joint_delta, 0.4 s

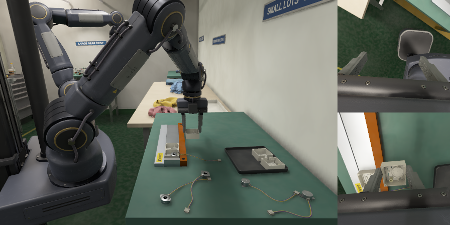R joints -2 40 23 96 -39 61 -20, 475 -89 961, 1 0 -100, 91 -43 1, 50. L joints 6 -14 1 101 -20 91 -6, 289 339 1184, 0 0 -100, 0 -100 0, 110. Torso joints 538. Base. Camera 106 -736 1259, 37 88 -29, 92 -39 -2

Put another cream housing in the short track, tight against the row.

R425494497592493448624498 B500500500
